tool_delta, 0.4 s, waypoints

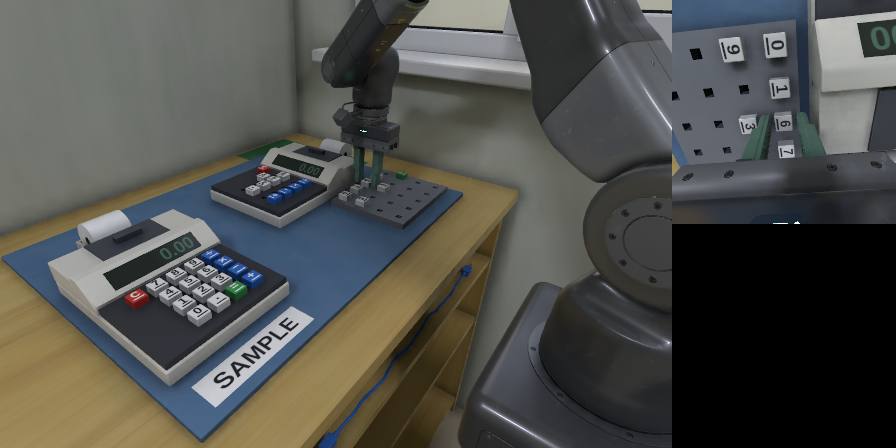R 70 339 777, 0 100 0, -80 0 59, 30. Base. Camera 377, 1 50 86, 100 -1 0

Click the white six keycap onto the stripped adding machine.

R500500500500500500470 B500500500
